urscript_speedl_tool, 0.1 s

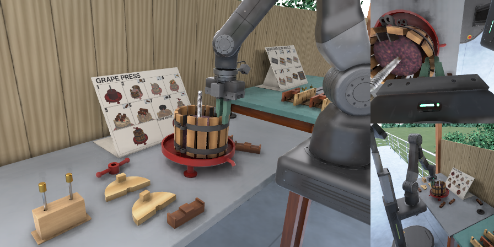R 118 261 772, 0 100 0, 70 0 -71, 11. Base. Camera 440, 1 34 94, 100 -2 0

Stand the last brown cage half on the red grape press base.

speedl(in_tool([0.000, 0.000, 0.000, 0.00, 0.00, 0.00]), a=5)
rq_move(255)
set_base([0.000, 0.000, 0.00])
